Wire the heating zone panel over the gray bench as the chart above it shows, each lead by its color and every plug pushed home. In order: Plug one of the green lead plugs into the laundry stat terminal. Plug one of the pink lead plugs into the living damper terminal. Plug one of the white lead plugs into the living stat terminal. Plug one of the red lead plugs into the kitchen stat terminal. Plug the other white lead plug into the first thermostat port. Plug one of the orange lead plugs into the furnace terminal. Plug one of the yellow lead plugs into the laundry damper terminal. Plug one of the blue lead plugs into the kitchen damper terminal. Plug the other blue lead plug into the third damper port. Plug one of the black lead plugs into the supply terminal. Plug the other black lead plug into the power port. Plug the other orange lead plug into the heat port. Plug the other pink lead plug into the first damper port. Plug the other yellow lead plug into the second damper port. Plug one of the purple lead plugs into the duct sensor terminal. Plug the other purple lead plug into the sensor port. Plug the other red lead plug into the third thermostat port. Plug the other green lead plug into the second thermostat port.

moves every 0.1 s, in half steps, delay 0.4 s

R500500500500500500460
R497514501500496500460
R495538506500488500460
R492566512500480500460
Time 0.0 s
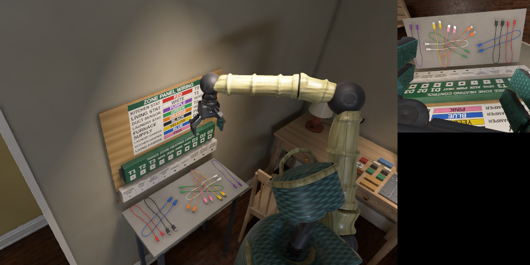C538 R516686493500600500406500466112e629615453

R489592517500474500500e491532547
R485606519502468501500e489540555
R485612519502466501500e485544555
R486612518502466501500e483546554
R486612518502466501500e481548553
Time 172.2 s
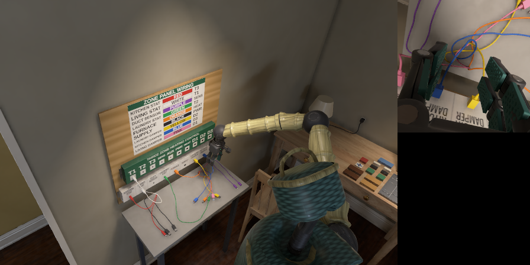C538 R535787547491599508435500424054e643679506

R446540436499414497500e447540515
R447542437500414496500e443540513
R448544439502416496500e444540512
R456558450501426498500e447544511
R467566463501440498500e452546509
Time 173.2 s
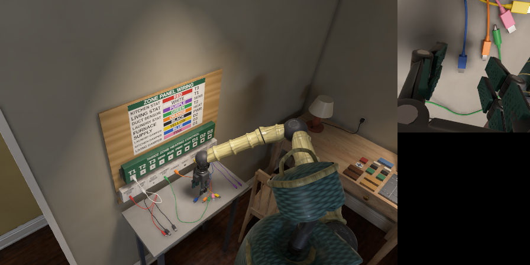C538 R513809510497600497571500430054e622697512

hold
hold
hold
hold
hold
R502502501502500501468
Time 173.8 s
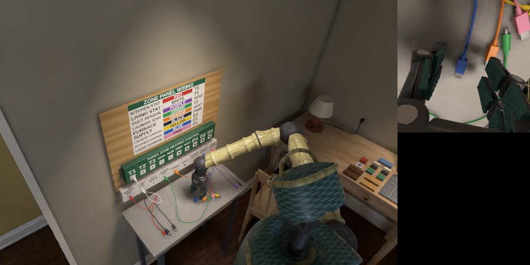C538 R512816509497600497577500437054e620701512

R502506501502498501500
R500510500
R500510500500498500500
R500510500
R502510501500498500500
R500512500
R499512502500498500500
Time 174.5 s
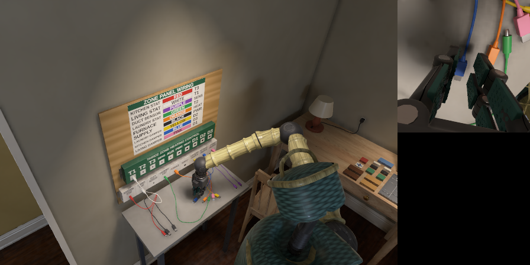C538 R513817509497600497578501437022e620701512

R499510502
R500510500
R500510500e505512503
R500510500
R500510500
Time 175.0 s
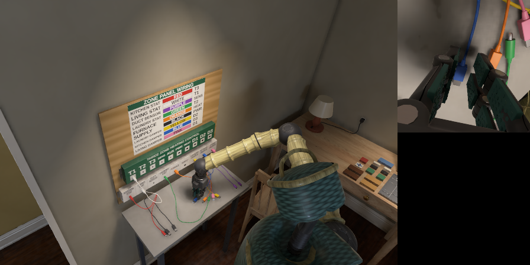C538 R513820510497600497579501439022e619703513

R499510497500498500500
R499510497
R500512500
R500512500
R500510500
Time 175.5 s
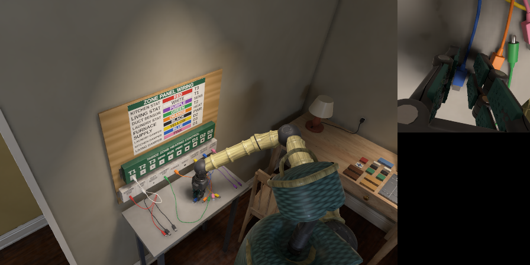C538 R513823510497600497579501439022e619705513

R500508500
R500510500
R500500500
hold
hold
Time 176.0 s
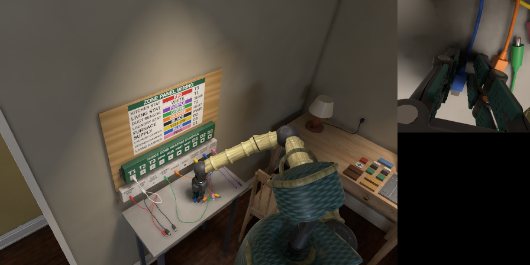C538 R513826510497600497580501439022e618707513

hold
hold
hold
R500500500500500500478
hold
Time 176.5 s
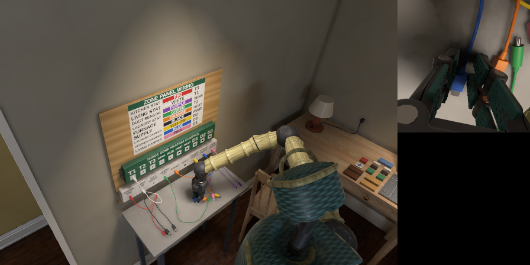C538 R513826510497600497580501439022e618707513

hold
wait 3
R500476500
R500450500502502501500
R502424501500510500500e519456494
R504408502500518500500e529452492
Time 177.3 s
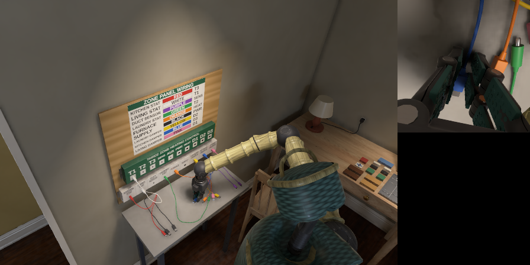C538 R513826510497600497580501439015e618707513

R506396505500522500500e531442489
R510386507498526499500e531432484
R509382509498528499500e532432483
R513384514498534499500e537436481
R525392526498544499500e541438478
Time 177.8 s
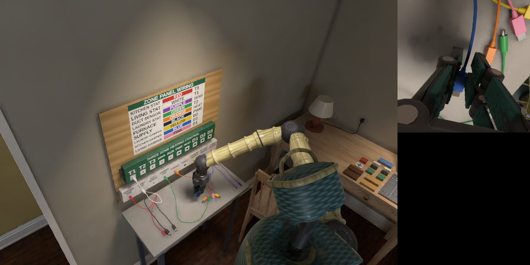C538 R513811510496600498575502434015e622698512

R537400542498556499500e546440477
R551416558498568499500e552448478
R561434570500576500500e554458478
R567452580500580500500e553468480
R569464583498582499500e543474482
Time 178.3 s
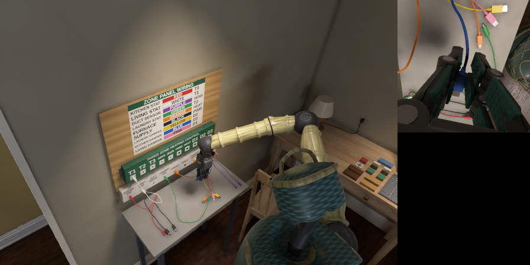C538 R517781514495600499551502414015e632680507

R567470589499582497500e532478485
R559476594501580498500e522484489
R538490601501572498500e496496498
R514504604500560500500e470510509
R490514594501542498500e454518514
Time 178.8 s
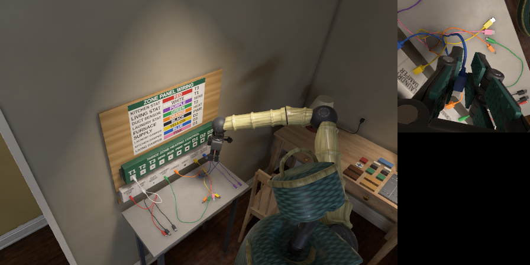C538 R534764534495600501481500402015e647669501

R477516574503524499500e449522516
R474514550503510499500e455520513
R476508533502504501500e466516509
R483504516e479508505
Re495502502
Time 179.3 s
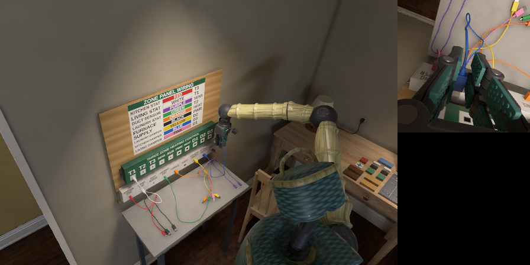C538 R542762561497600502428499431015e644670502

hold
hold
hold
hold
R498500499
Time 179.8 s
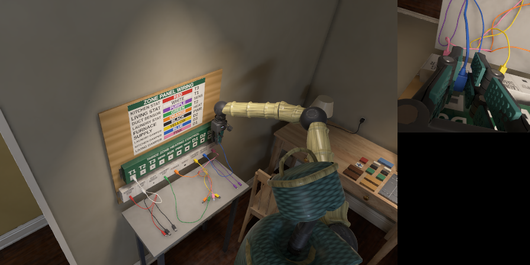C538 R538764569497600503424500435015e636673504

R498500499
hold
hold
hold
hold
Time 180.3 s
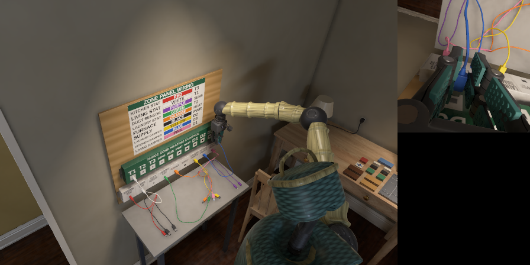C538 R537764569497600503424500435015e636673504

R494500503
R490500511
R489500512501500498500
R490500511
R491500509
R492500507
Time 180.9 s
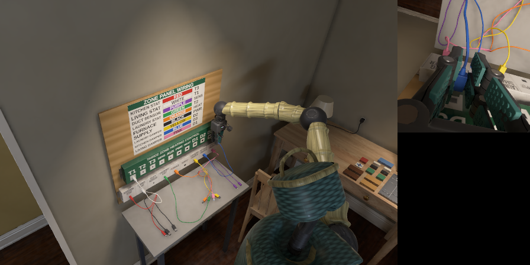C538 R537764569497600503424500435015e636674504

R493498505
hold
hold
R496498503
R492498507
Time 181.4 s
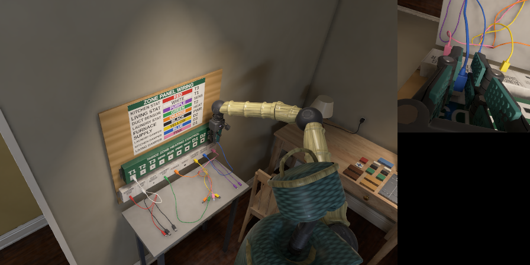C538 R535764572498600503424500435015e632675505

R490500511503500504500
R491500509
R491500509
hold
R491500509
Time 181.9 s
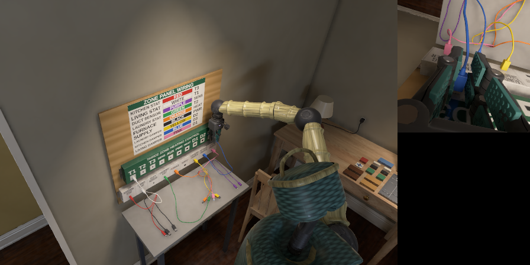C538 R534764573498600503424500435015e631675505

hold
hold
R493500505
hold
hold
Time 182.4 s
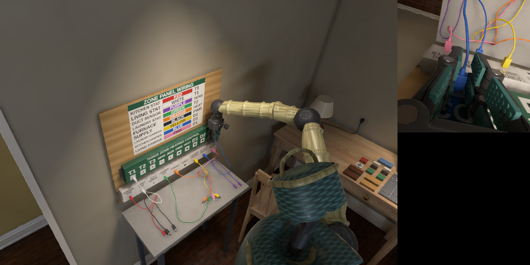C538 R533764574497600503424500435015e630676505

R495500504504500502510
R497500501502500501505
R501500498502500501513
hold
hold
hold
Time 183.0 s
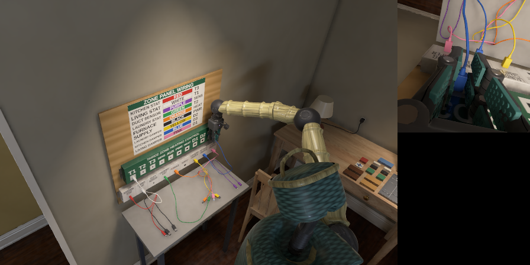C538 R533764574497600504424500435015e630675505

R499496497
R506480489
R514464478500498500526
R519464460500494500500
R520474440500488500500e549474485
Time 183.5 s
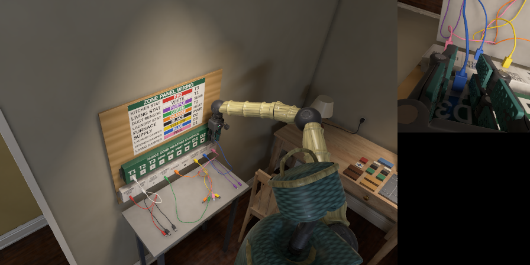C538 R533764574497600505424500435028e631675505

R520490414500478500500e560476484
R520502393500468500500e559476481
R504512385498454499500e543484486
R481522384498440499500e522500498
R458532390498428499500e501514507
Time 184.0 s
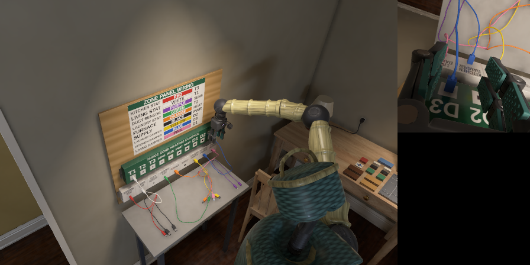C538 R537758565496600505427501431054e638668502

R445540397498420499500e481524515
R437542404500416500500e465530520
R432544406499414502500e453534521
R431544408497414501500e444536521
R431544408497416501500e440540521
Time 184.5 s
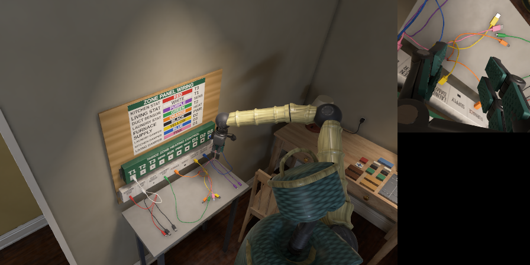C538 R535762535495600503468501405054e647666500

R431542408499416502500e434542520
R431544408499414502500e428544517
R431542408499414502500e419544512
R432542410498416499500e417544509
R432544410498416499500e412544504
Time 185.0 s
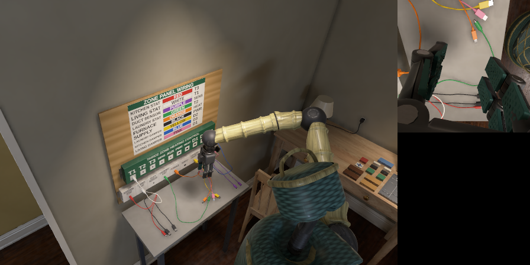C538 R517774509494600498546501411054e634674505

R433546411499416502500e410548500
R435554417499418502500e410550496
R437560427498422499500e407556492
R444566446498432499500e419560492
R452566462500444500500e435554491
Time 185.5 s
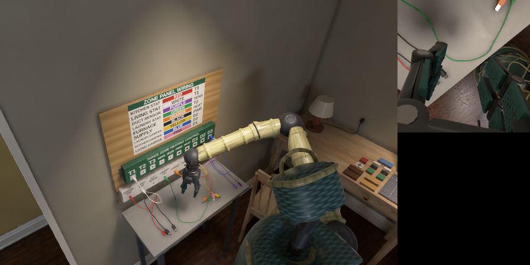C538 R499785484498600493596500473054e611686508

R463570476499452502500e442558490
R468572488499460502500e453554491
R475562496500470500500e463546492
R482546500500480500500
R491526500
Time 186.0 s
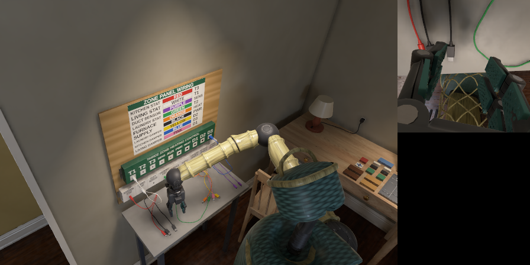C538 R483802467504600493591499541054e587701505

hold
hold
hold
hold
hold
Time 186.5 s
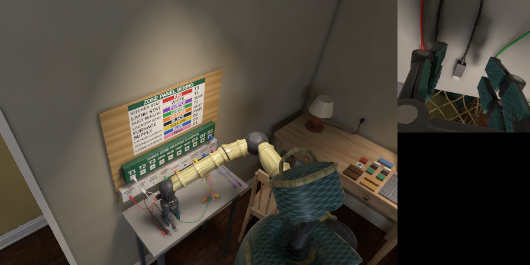C538 R476816465506600493578500562054e578712504

R502498501
hold
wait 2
R500502500500500500468
R500508500502502501500
R500510500502504501500
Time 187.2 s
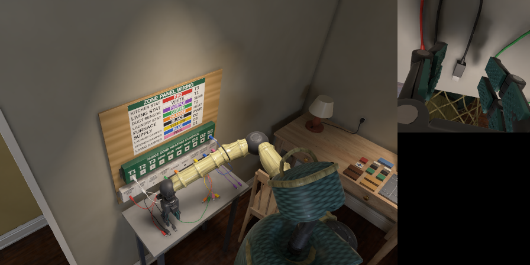C538 R477816465506600493578500562054e579712504

R500510500500504500500
R500510500500504500500
R500512500502504501500
R499510502502504501500
R497510501501504503500
R497510501501504503500
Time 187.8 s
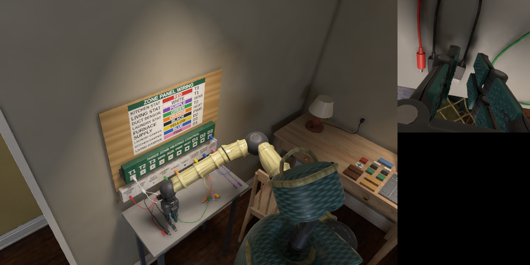C538 R477818465505600494580500560022e578712504

R500510500e504510502
R500510500
R500510500
R500510500
R501510498
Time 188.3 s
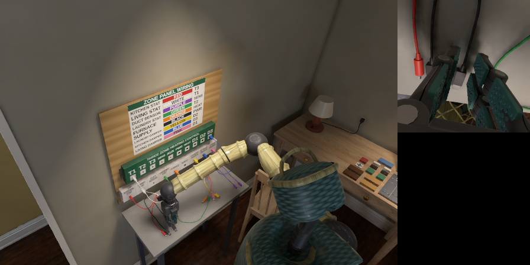C538 R476821466504600495582500557022e578713504

R500510500
R500512500
R500512500
R500510500
R500510500
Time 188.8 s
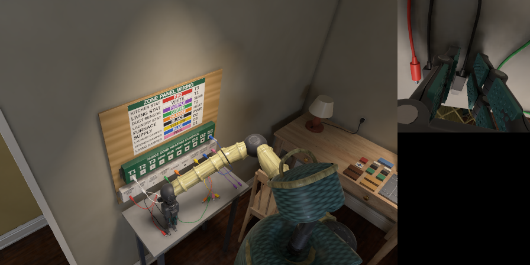C538 R476824465503600495582500557022e578715504

R500500500
hold
hold
hold
hold
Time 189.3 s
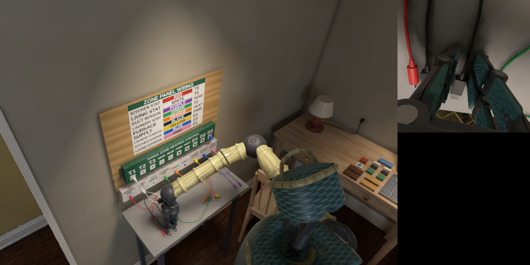C538 R476826466503600495582500557022e577716503

hold
R500500500500500500490
R500500500500500500490
R500500500500500500490
R500500500500500500492
R500500500500500500492
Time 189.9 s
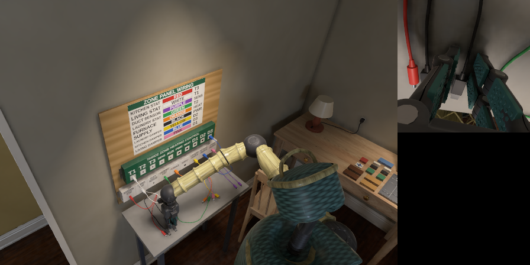C538 R476826466503600495582500557022e577716503

R500500500500500500492
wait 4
R507478495
R513452489500502500500
R519428485500510500500e521456504
R522416484499520497500e531448505
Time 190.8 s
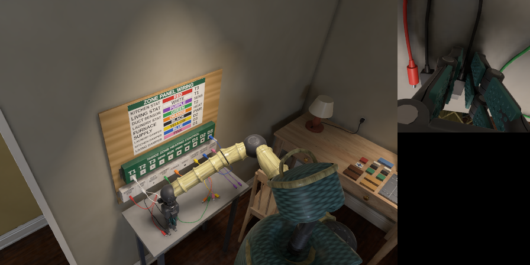C538 R476826466503600495582500557015e577716503

R524398488498530499500e537432503
R527386487498540499500e545420501
R527378487498552499500e545416496
R527382487498564499500e543418491
R525382491498576499500e546410485
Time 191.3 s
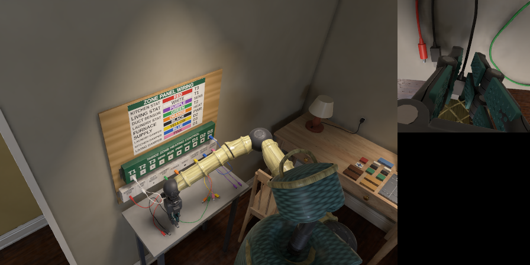C538 R481810463503600495588500548015e582706504

R524388492498582499500e545408478
R524390492498586499500e545408474
R522394493498588499500e542408468
R519394494500588500500e539404459
R515392492498588499500e537404451
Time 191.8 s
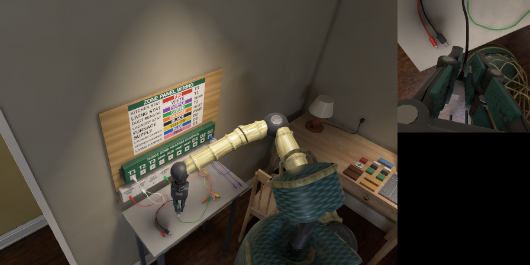C538 R488778460499600494600501491015e595683503

R510390494498586499500e533406445
R505388496498586499500e526406437
R497386496498586499500e518408431
R489384494500586500500e511410422
R482382495500586500500e500416417
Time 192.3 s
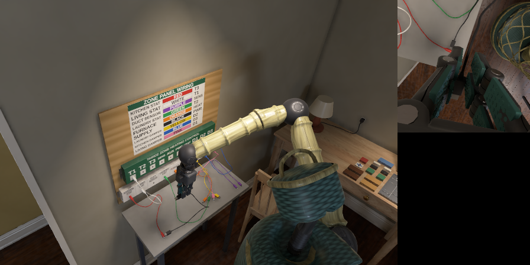C538 R494748458494600496560501420015e607656493

R477380497500586500500e494420411
R475382496498584499500e487426408
R473382495500584500500e482432405
R473386495500582500500e478442408
R477392497500576500500e475452413
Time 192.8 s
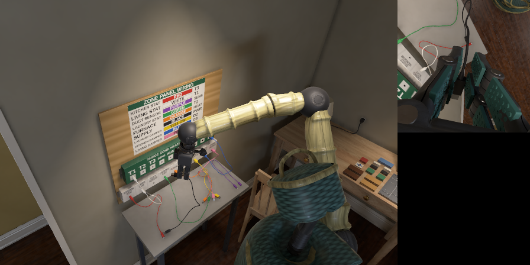C538 R492717457493600501482500402015e612631473

R483420498500558500500e479468433
R489448499500538500500e485480456
R495476502500518500500
R497492501
hold
